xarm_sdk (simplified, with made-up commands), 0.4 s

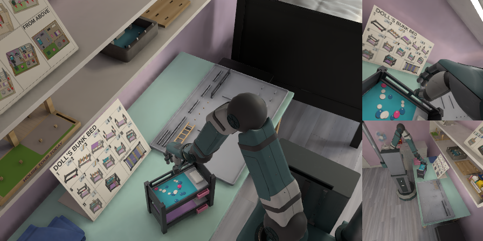R -65 -464 249, 5 -12 -99, -41 -91 9, 17, tips 15 31 125, 24 63 126, 6 63 125. Base. Camera 656 69 1508, -55 -37 -75, -55 83 -1
arm.set_servo_cartesian([-65.5, -464.3, 248.7, 175.0, -5.7, -23.7])
arm.set_gripper_position(148)
arm.move_thumb(15.3, 31.1, 124.7)
arm.move_index(24.1, 62.9, 125.5)
arm.move_middle(6.3, 62.8, 125.1)
base.move(0.0, 0.0, 0.0)

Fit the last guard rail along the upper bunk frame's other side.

arm.set_servo_cartesian([-65.5, -464.6, 250.6, 175.1, -5.7, -23.7])
arm.set_gripper_position(151)
arm.move_thumb(15.3, 31.2, 124.7)
arm.move_index(23.3, 63.2, 125.6)
arm.move_middle(6.1, 63.3, 125.1)
base.move(0.1, 0.0, 0.0)
